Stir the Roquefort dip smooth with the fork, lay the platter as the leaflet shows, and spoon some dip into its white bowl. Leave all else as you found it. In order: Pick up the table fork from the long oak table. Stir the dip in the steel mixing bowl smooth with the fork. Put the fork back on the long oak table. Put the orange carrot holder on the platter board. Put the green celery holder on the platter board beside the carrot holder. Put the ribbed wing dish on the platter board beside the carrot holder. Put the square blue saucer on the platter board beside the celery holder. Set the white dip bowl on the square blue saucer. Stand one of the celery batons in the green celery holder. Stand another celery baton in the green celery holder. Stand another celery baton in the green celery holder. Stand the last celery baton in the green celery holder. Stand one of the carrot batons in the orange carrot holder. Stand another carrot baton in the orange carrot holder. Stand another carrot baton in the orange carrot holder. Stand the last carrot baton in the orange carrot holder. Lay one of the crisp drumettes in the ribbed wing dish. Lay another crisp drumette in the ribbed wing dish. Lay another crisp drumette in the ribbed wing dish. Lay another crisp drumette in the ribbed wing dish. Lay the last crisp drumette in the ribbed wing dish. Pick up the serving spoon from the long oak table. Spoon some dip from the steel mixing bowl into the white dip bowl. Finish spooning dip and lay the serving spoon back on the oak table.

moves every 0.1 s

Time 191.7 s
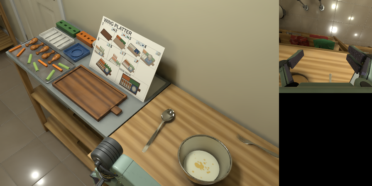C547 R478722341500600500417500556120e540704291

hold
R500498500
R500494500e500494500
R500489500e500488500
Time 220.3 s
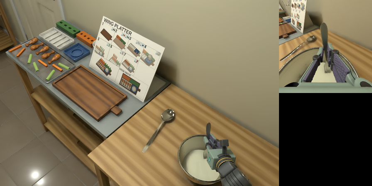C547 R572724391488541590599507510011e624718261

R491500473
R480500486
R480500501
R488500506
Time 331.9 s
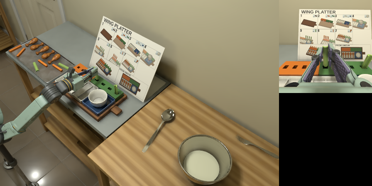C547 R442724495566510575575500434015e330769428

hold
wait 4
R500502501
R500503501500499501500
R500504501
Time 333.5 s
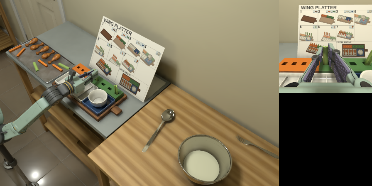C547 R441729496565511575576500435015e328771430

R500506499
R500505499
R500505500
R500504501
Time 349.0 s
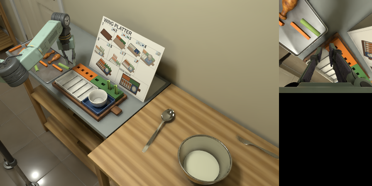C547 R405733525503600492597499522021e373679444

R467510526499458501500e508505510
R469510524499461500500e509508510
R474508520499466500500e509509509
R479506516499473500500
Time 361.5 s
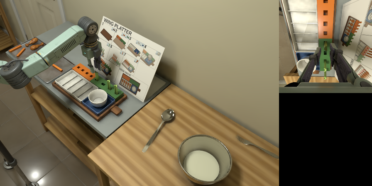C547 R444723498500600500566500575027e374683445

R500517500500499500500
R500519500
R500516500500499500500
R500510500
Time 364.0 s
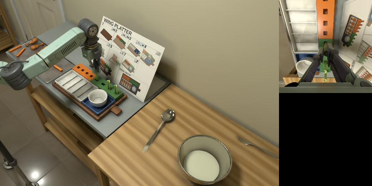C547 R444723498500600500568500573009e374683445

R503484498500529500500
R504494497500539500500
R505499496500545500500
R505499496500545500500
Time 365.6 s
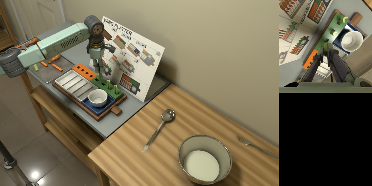C547 R452717492500600500479500402009e373673451

R503499497500533500500e501502501
R503500498500527500500
R502503498500521500500
R501507499500515500500
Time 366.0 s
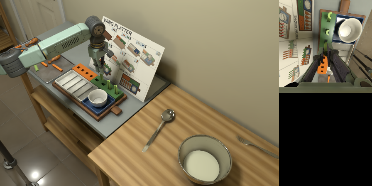C547 R453717491500600500441500420009e374673451

R501511499500508500500
R500513500500503500500
R500510500
R500505500
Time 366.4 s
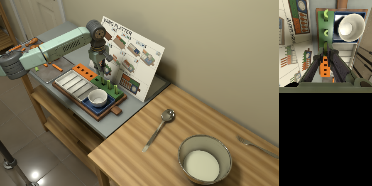C547 R453722490500600500435500424009e374675450

R500502500
hold
hold
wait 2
R500500500500501500500
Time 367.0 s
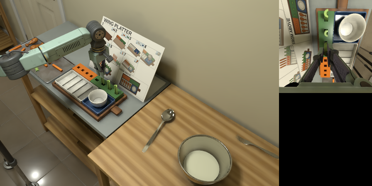C547 R453722490500600500435500424009e374675450

hold
hold
hold
R500501499
R500502499
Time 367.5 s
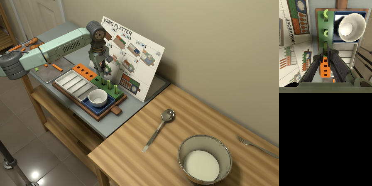C547 R453722490500600500434500425009e374675450

R500504499
R500504500
R500504500
R500503500
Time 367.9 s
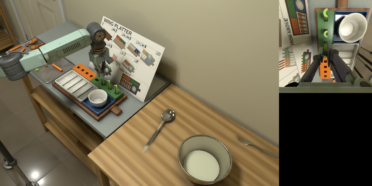C547 R453724490500600500434500425009e374676449

R500504500
R500505500
R500506500
R500506500
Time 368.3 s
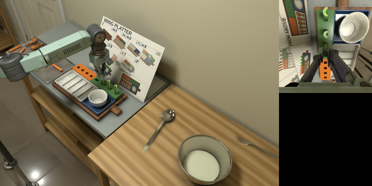C547 R453726490500600500434500425009e374677449

R500506500
R500506500
R500506500
R500505500
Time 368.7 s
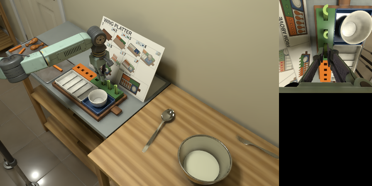C547 R453729490500600500434500425009e374678448

R500505500
hold
hold
hold
R500500500500500499515
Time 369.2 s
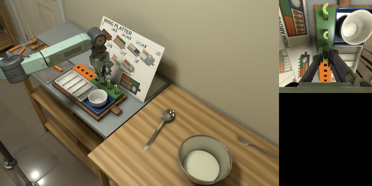C547 R453730490500600500434500425009e374678448

hold
hold
hold
hold
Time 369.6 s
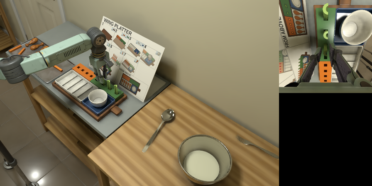C547 R453730490501600500434500425025e374678447

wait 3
R500499500
R500494500
R500489500
R500483500
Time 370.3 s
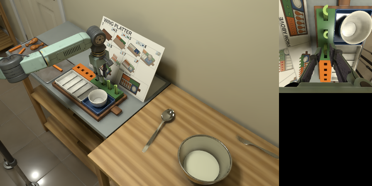C547 R453728490500600500434500425024e374677448

R500481500
R500484500
R500491500
hold
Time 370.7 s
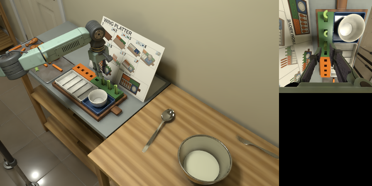C547 R453721490501600500434501425025e373675449

R500499500
hold
hold
R497492502500498501500
R492485504501494501500
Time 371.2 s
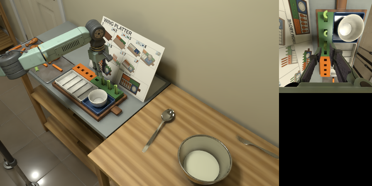C547 R453720490500600500435500424024e373674450

R480490512501485500500e494500489
R466502518500476501500e492509479
R454509525500467501500e491510477
R447510530501461502500
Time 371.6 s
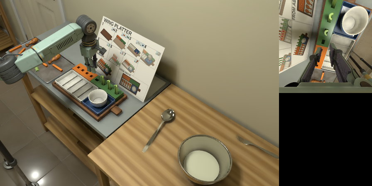C547 R440719497499600500463500407024e370676443

R442511533501458502500
R441512533500457502500
R441512533500457503500e496502494
R440512533500457503500
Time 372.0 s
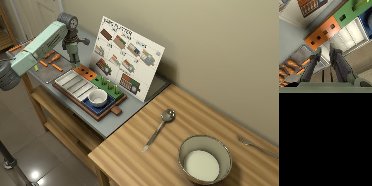C547 R415724511497600499524500403024e367677437

R440512533499457503500
R440513533499457503500
R441513533499457503500
R440512533499456502500
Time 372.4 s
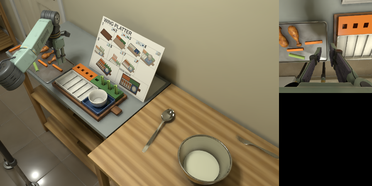C547 R389729524497600495577499436025e370680440

R441512533499457502500
R441512533499457502500
R443512532499458502500
R445511531499460501500
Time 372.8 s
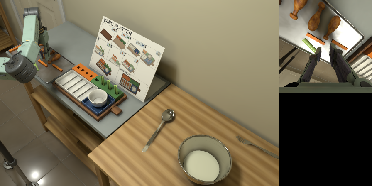C547 R365734538500600491600499494024e379682454

R452510527499466501500
R460508522499471501500
R470506517499478501500
R478505513500485501500
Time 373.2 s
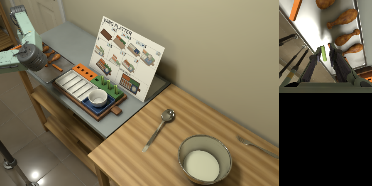C547 R347737547504599490593500537025e384682472

R485503509500489501500
R490502506500492500500
R494501503500496500500
hold
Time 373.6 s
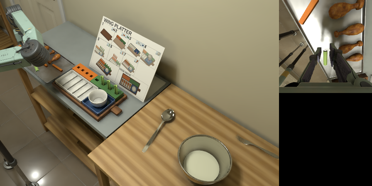C547 R342738550505599490588500548025e385682478

R499500501
hold
hold
hold
R501500500500499500500
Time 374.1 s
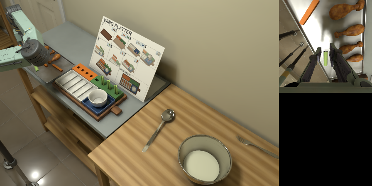C547 R342738550505599490588500548025e385682479

hold
R500500500
hold
R500501500
R500505500
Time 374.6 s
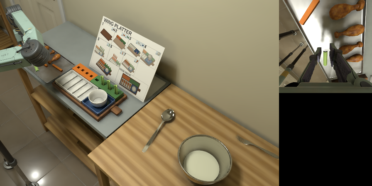C547 R342739550505599491588500548025e386683479

R500510500
R500517500
R500521499
R501519497
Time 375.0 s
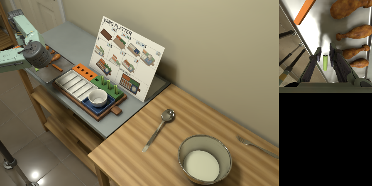C547 R342746550505599490587500548024e386685479

R503512495
R505505493
R506502490
R506501488
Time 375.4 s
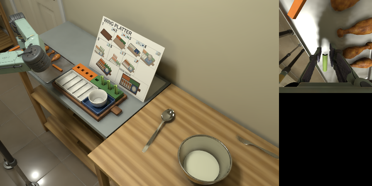C547 R344748546505599491587500548024e386687475

R506501488
R506501489
R506501489500500500500
R505501490
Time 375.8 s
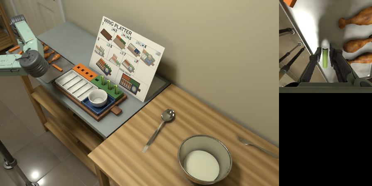C547 R347748542505599491587500549024e385689468

R504501492
hold
hold
hold
R500500500499500500485
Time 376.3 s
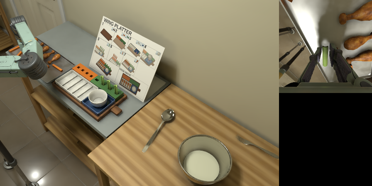C547 R347748541505599491587500549024e385689465

hold
hold
hold
hold
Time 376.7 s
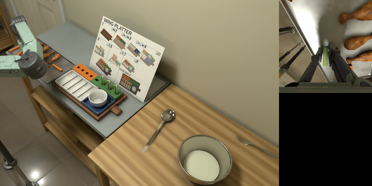C547 R347748540505599491587500549016e385689465

R500500500500500500493
R500500500500500500504
hold
hold
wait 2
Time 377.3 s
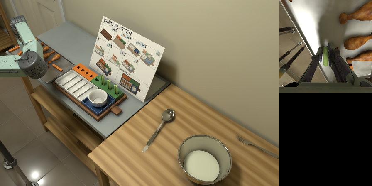C547 R347748540505599491587500549015e385689465

R501490500
R503478499501501501500
R513467494506505503500
R525464487512510505500e484515450
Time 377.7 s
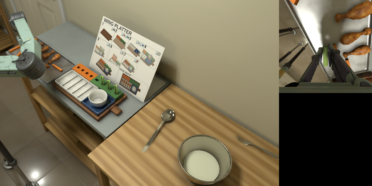C547 R350740540503600494589500546015e383687460

R540472479518516507500
R551482475523520508500
R557487473527521507500
R559487472528522505500
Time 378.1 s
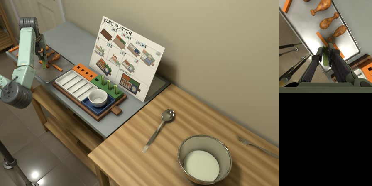C547 R370730530494596527598500521015e369707431

R559487471529523502500
R559486471528522500500
R559486472528522497500
R559486472528522495500
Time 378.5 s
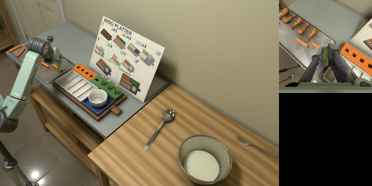C547 R395724518507577564599500489015e351731418

R560486471528523493500
R561485470527523491500
R559486471526522489500
R558486472525522487500
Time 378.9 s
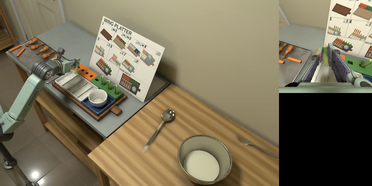C547 R421718506538544581590500457015e340751420

R550488476521520487500
R542493479516517488500
R530506485512512491500
R520518491508508493500
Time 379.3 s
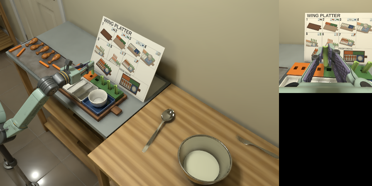C547 R439716496562515577578500437015e335766428

R510520497
R503516500501502499500
R500510501
R500506501
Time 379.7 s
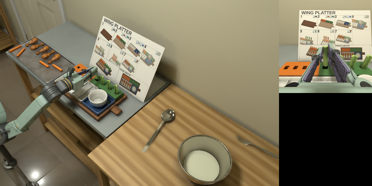C547 R441723495566510575575500434015e332773433

hold
hold
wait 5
R500501501
R500502501500500501500
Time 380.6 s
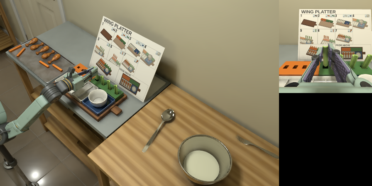C547 R442724495566511575575500434015e332773433

R500503501500500502500
R500504501
R500504500
R500504500
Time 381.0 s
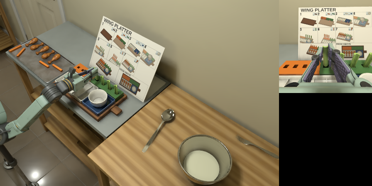C547 R442725496565512575575501434015e332773433

R500504500
R500505500
R500505500
R500506500
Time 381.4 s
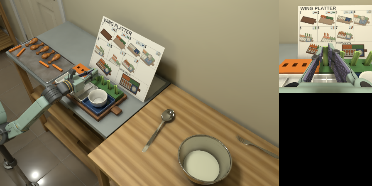C547 R442727496565512575575501434015e331774434

R500506500
R500506500
R500506500
R500506500
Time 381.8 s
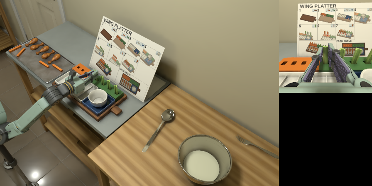C547 R442730496565512575575501434015e330776436

R500506500
hold
hold
R500500500
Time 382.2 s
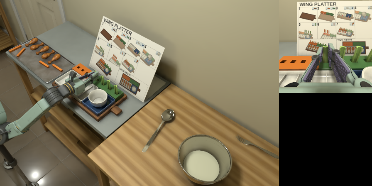C547 R442731496565512575575501434015e329777436

hold
R500500500500500500511
hold
hold
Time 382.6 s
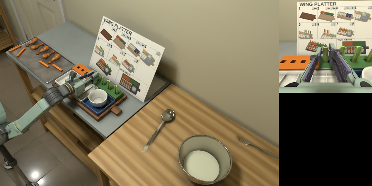C547 R442731496565512575575501434025e329777436

hold
hold
hold
hold
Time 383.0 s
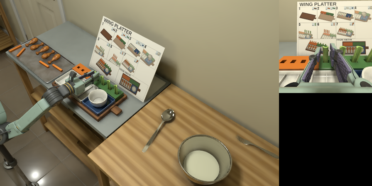C547 R442731496565512575575501434026e329777436

R501492500
R501481500
R500469500497496502500
R500461501494491505500
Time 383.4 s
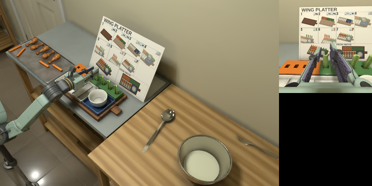C547 R442722496562516577578501437026e333771432

R501471502488483510500
R500490504481475514500
R500501504475470514500
R500504503471466512500
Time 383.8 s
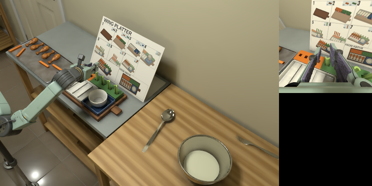C547 R442717497525549584595503470026e352742423

R500504502469465507500
R500505502468465503500
R501505502467466499500
R502505502467466494500e524419532
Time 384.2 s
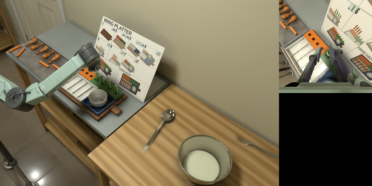C547 R442719498486583554598503521026e373712435

R503505501469466490500e510417527
R503504497473469487500e501435522
R503504498479473487500e499461516
R503503499483477488500
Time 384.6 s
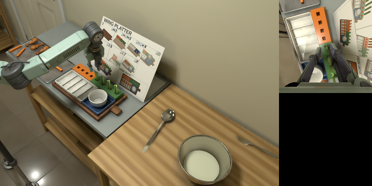C547 R443721498488598514580501561026e375684445

R503502500488483489500
R502502501491487491500
R501501500494491494500
R501500501496494496500
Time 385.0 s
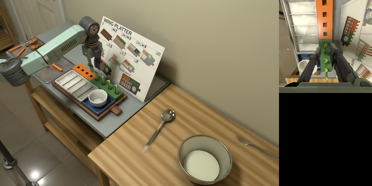C547 R444721498498600501568501574026e374680446

R501500500498497497500
R500501500500498498500
hold
R500500500500500500500
